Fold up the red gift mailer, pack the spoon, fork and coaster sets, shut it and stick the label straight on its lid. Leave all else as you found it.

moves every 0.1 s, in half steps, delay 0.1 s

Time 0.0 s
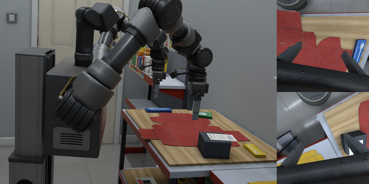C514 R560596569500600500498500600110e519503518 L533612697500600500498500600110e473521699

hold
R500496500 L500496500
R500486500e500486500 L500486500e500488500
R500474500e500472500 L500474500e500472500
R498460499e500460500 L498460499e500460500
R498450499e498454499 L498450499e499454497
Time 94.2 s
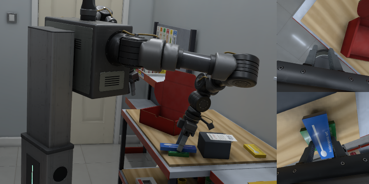C514 R556644602471596500500500400044e596549552 L502618716519596518570500429030e454521743

hold
R500500500500500500494
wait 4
R498500504
hold
hold
hold
R500482500
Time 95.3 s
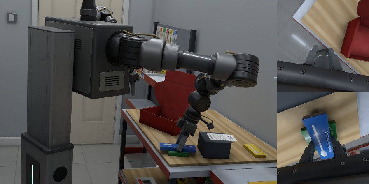C514 R556644602471596500500500400044e596549552 L502618716519596518570500429030e454521743

R499460502500502500500
R499422511500504500500e501450494
R497398525500510500500e502436501
R493412563500522500500e503446537
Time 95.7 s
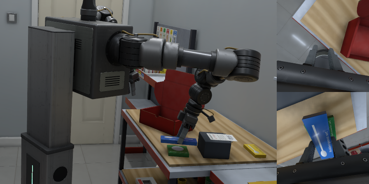C514 R556633603471596501498500400044e596544551 L502618716519597519570500429030e454521743

R488444602499536502500e505470575
R487476627499544502500e505488599
R489488636500548500500e503496603
R488498634500548500500e495504606
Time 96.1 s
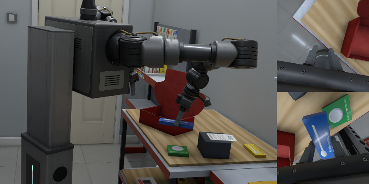C514 R554623624472596507473499404044e597536563 L502618716519596519570500429030e455521743

R487498633502546501500e489506603
R485500632503546499500
R486500635503546499500
R487504633501540498500
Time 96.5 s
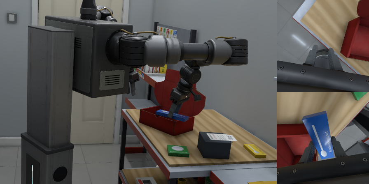C514 R551623650476596516443500418044e595537585 L502618716519596519570500429030e455521743

R488508634500530500500
R489524627500518500500
R489546614e452530599 L500500500
R493582576e460550567
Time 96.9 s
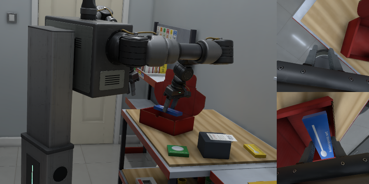C514 R548626677478596520429498429044e588540607 L502618716519596519570500429030e455521743

R498606537e473568534
R503596508e485562513
R504564497
R504532497
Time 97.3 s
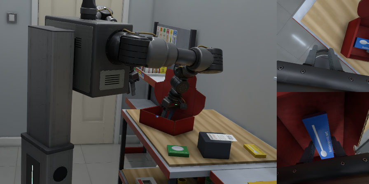C514 R548644685479596520429499430044e581552617 L502618716519597518570500429030e455521743

R499516497501500498515
R501506498
hold
hold
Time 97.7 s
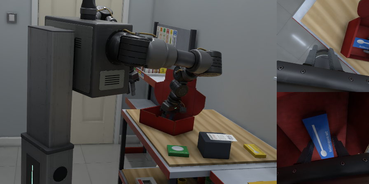C514 R548647684479596521429500430058e581555617 L502618716519596518570500429030e455521743

R501502498
hold
hold
hold
R500480500
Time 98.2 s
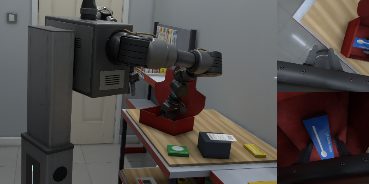C514 R548647684479596521429500430059e581555617 L502618716519596518570500429030e455521743

R501454498
R503414495
R508388482500502500500
R528398445500512500500e541432435
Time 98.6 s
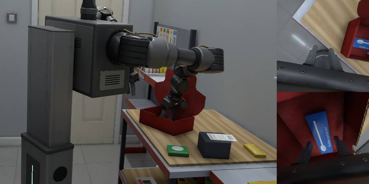C514 R548638684479596521429500430059e582549616 L502618716519597518570500429030e455521743

R548432406500522500500e554448397
R561468378499528502500
R567486370499530502507
R568498368499530502500
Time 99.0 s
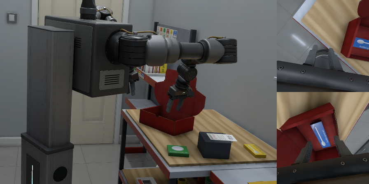C514 R556623668482596524421500439059e592539598 L502618716519596518570500429030e455521743

R572500375500530500508
R582500386500530500500e513496358
R597500397500530500500
R612500416500530500500
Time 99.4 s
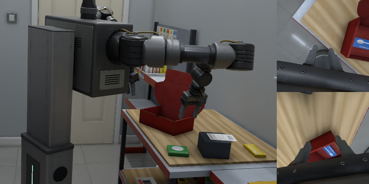C514 R571623643488595527409500458067e597539568 L502618716519597518570500429030e455521743

R625502435497530501504
R635502452497530501500
R639500468498528499500e498494475
R642500476501520498500e499492497
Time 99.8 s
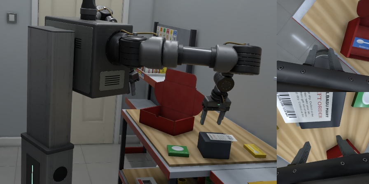C514 R596623628493596529403499477071e596540550 L502618716519596519570500429030e455521743

R642500480501508498503
R641504477
R638514478498500499500
R618540484
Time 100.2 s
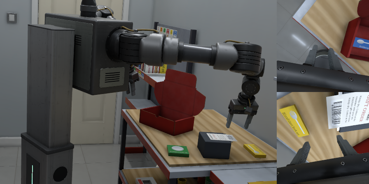C514 R624623623495595529401499486074e597538553 L502618716519596519570500429030e455521743

R590564491
R550552497
R520522500499500497503
hold
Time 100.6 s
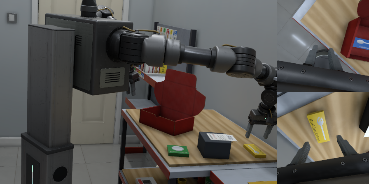C514 R643632620495596529401499486074e597544567 L502618716519597518570500429030e455520743

R497498501501500498500
hold
hold
hold
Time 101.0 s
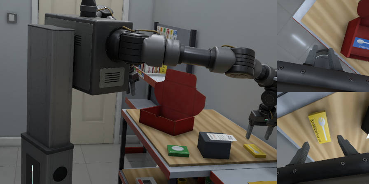C514 R643632620496596529401500486077e597545567 L502618716519596519570500429030e455520743

R500500500
R500506500500500500491
R498534499
R499564502
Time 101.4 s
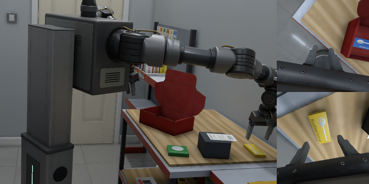C514 R643633621496596529401500486074e597545568 L502618716519596518570500429030e455520743

R499574502
R499560502
R500536500
R500516500500500500477
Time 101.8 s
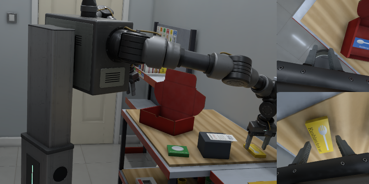C514 R643646621495596529401499486068e596553572 L502618716519597518570500429030e455520743

hold
hold
hold
hold
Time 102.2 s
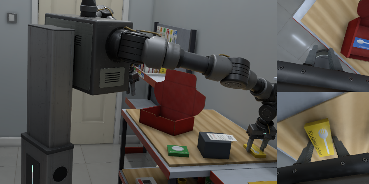C514 R643648621495596529401499486050e596555573 L502618716519596519570500429030e455520743

hold
R500500500500500500494
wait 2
R498482499
R498458499
R496416503
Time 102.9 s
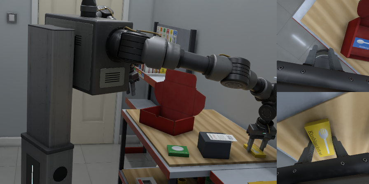C514 R643647621495596529401499486049e596554572 L502618716519597518570500429030e455520743

R483386508500498500500
R448392522500488500500
R407422538500476500500e499448455
R381460551500470500500e498468471
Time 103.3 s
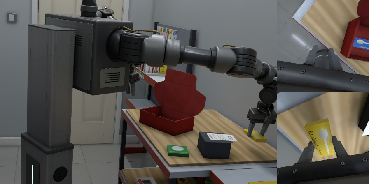C514 R639628623495596529401500483049e597542564 L502618716519597518570500429030e455520743

R370482556499468502500
R366496556499468502500
R366500556501470503500
R365502558501470503500
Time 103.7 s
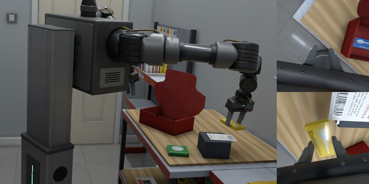C514 R615623633490596527407500463049e597538561 L502618716519597518570500429030e455520743

R367500559502468501500e501502545
R367500559500468500500e498496561
R367500562500468500500
R375498570499470502500
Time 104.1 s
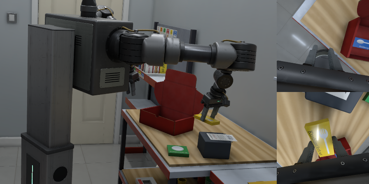C514 R588623645484596524417500444049e597539569 L502618716519597519570500429030e455520743

R380500577499472502500
R392500591499482502500
R403502603502492501500e466504621 Le498500499
R417508616
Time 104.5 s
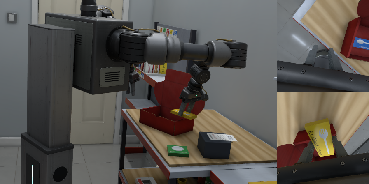C514 R564623660479596520429499430049e594540589 L502618716519596519570500429030e455520743

R429520615
R449560586
R472596551
R492592518
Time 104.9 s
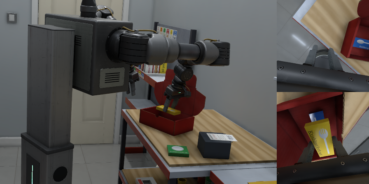C514 R549628682479596520429500429049e585545612 L502618716519596518570500429030e455520743

R501560503
R504532497
R502516496500500500515
R500506500
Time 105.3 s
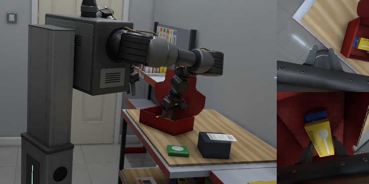C514 R548642684479595521429500429049e581554615 L502618716519597519570500429030e455520743

hold
hold
hold
hold
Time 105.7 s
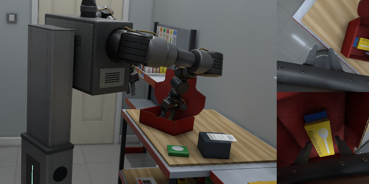C514 R548643684479595521429500429064e581555616 L502618716519597518570500429030e455520743

hold
hold
R500480500e503480504
R502456496498502499500
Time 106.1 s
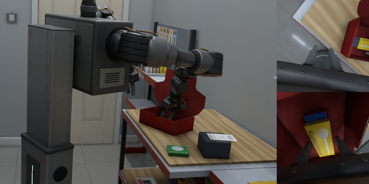C514 R548643684479595521429500429064e581555615 L502618716519596518570500429030e455520743

R502420486491512496500
R502400463482524492500
R506416426478530490500
R510452388476530491500e525442461
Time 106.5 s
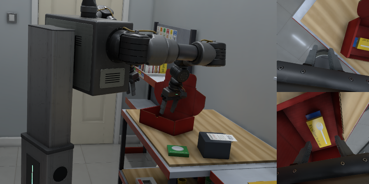C514 R548627679484598516422498437064e583544615 L502618716519597518570500429030e455520743

R514482361476530491500e529448447
R517494355476530491526e524442449
R514500356476530491500e521454450
R513500358476530491531e514452456
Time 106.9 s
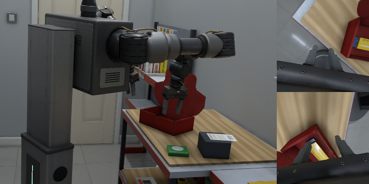C514 R551623653493600503410495456073e588533606 L502618716519597518570500429030e455520743

R511500357476532491500e512462455
R512500356476532491509e518476447
R514504356475532493500e516492446
R514514361475530493506e511490457
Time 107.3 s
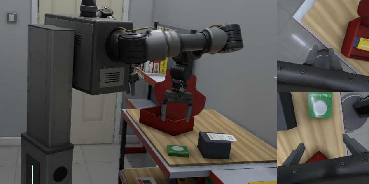C514 R554623625498599488403496477104e591526596 L502618716519597518570500429030e455520743

R513542382474530490500e508514482
R509562409476530491500e505544498
R503550451483520494500e504542506
R500522480
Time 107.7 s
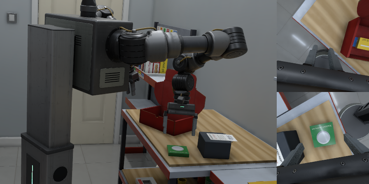C514 R556631603500596472400499498110e593529590 L502618716519596519570500429030e455520743

hold
hold
hold
R500500500
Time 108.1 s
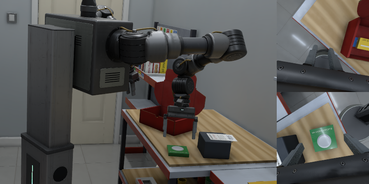C514 R556633602500596471400500500110e593531591 L502618716519596519570500429030e455520743

R502520501500500500493
R500554500500498500500
R500572500
R500566500
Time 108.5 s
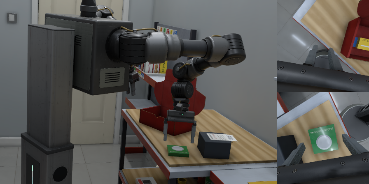C514 R556639602500596470400500499103e593536592 L502618716519596518570500429030e455520743

R500546500
R498526499
R498510499503500499477
hold
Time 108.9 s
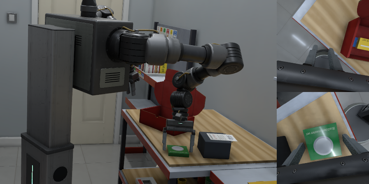C514 R556648602500596471400500499103e593544593 L502618716519596518570500429030e455520743

R500500500500500500500
hold
hold
hold
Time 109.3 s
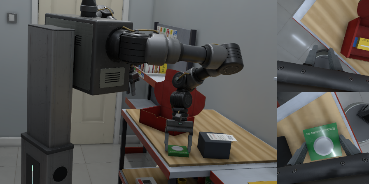C514 R556648602500596471400500499084e593545593 L502618716519596518570500429030e455520743

R500498500500500500493
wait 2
R500500500
R500498500
R500482500
R500460500500496500500e501462503
R499422502500468500500
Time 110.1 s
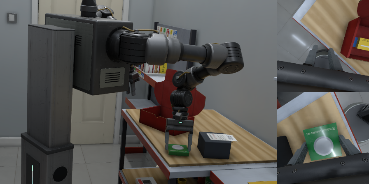C514 R556646602500596471400500499083e593544593 L502618716519597518570500429030e455520743

R501392512500438500500
R506396549500420500500
R512422587498416499500e451406585
R518456617498416499500e446426592
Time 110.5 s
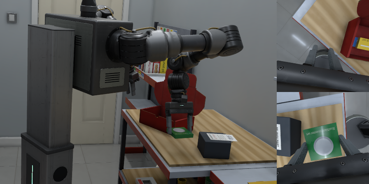C514 R557627608512596474410500457083e591528598 L502618716519596519570500429030e455520743

R521478629500416500500e446456583
R520494633500418500500
R517498634502416501500
R507500631502416501500
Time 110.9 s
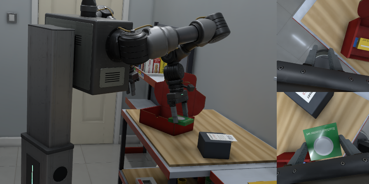C514 R561623634525596484448499415083e581518615 L502618716519597518570500429030e455520743

R497500633503416499500
R482500633503416499500
R466502630503416499500
R451504625502416501500
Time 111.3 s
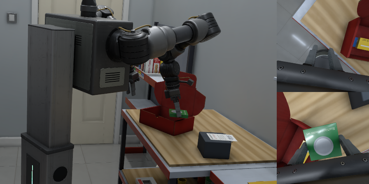C514 R559623660529596500504499400083e573518625 L502618716519596519570500429030e455520743

R444514615502416501500
R451546590502416501500
R464578563502422501500
R481578531502448501500
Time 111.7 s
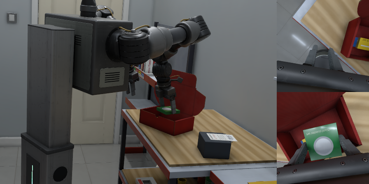C514 R549628681524596516558499419083e565522634 L502618716519596518570500429030e455520743

R495556511
R500532500e498520504
R500516496500500500515
R499506497
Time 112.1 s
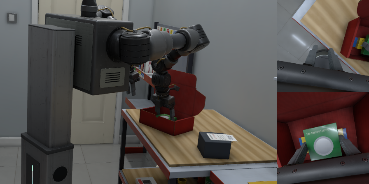C514 R548639684520596520571500429083e565531636 L502618716519597518570500429030e455520743

hold
hold
hold
hold
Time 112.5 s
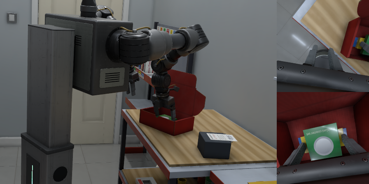C514 R548639684520596520571500429098e565532636 L502618716519596518570500429030e455520743

hold
R498480499 L503478475471480502500
R502458496500496500500 L511456452442462502500
R511428481504476500500 L524440449427452501500
R521416459507454499500 L534438461425450500500
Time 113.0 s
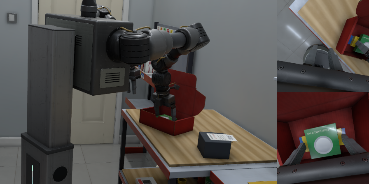C514 R548636684520596520571500430098e565529636 L503614712517599503578489439030e450520745

R542434425509440500500 L551440480425450500500
R563468399508436502500e613494339 L564444499425452500511
R584492396508436502500e616530309 L569452517425452500500
R600500410508436502467e594544299 L571456528425452500514
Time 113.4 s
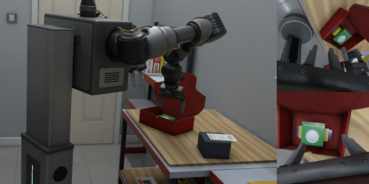C514 R555623671511594531592502461098e582519614 L512602707523589460593467481031e438526751

R614502441509436500500 L568460534425450500500
R624498470509434500460 L565462537425450500500
R629490498509434500462 L565462537425450500500
R623478520509434500468 L568464538425452500505
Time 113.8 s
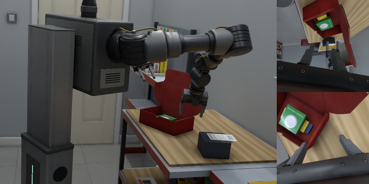C514 R578623657495592538600504504080e595526580 L526594713541560431591471530045e432540753

R591444536509436500500 L570464539427452501500
R550410543509436500489e489466537 L566468533431454501490
R505384546509436500500e482450547 L553478509453468500500
R473388543509440500493e478446552 L540488481478486499480
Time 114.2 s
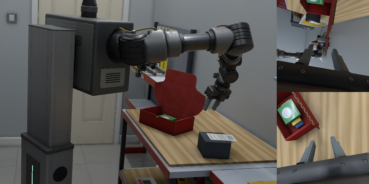C514 R597613663477590538588503547041e595523581 L540587721565524428575497566050e430559751

R466442535505460498500 L537494464
R474510523503484499493 L534500465
R481548518 L524502478
R486550516499500502474 L511500490502500501470
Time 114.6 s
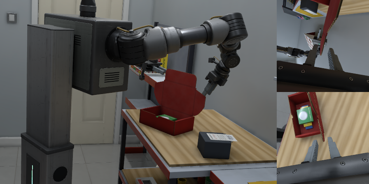C514 R591600670467588533571499571027e592517590 L547585716569517430571503570030e434565749

R489530510 L501500498
hold
hold
hold
